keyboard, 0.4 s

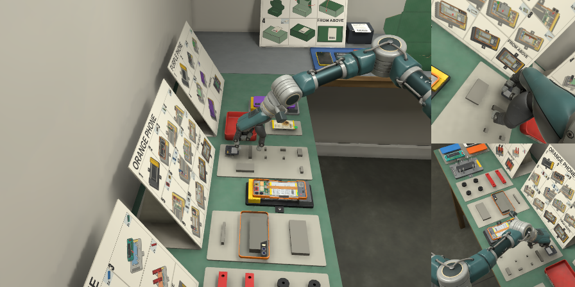R 90 781 1048, 1 100 0, -100 1 8, 29, tips 15 16 124, 15 77 125, 6 44 74, -10 40 66, -21 40 59. Base. Camera 833, -1 59 81, 100 2 0

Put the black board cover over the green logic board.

> a38 f8 w47 x1 thumb 0 1 0 index 0 -1 0
